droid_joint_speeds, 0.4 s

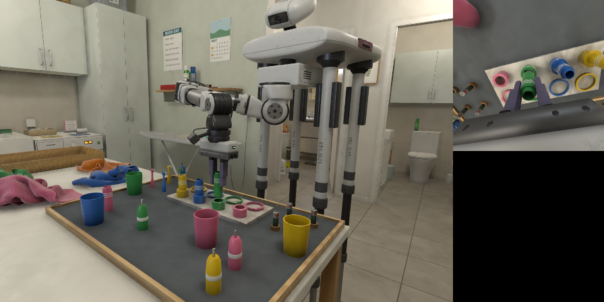R joints 51 101 -91 129 -82 82 -111, 605 89 109, 0 0 -100, 15 -99 0, 26. Torso joints 680. Base. Camera 1090 669 333, -65 -74 -17, -75 66 2

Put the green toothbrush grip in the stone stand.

[0.00, -0.01, -0.03, 0.01, -0.03, -0.01, 0.01, 0.80, 0.000, 0.000, 0.000, 0.000]
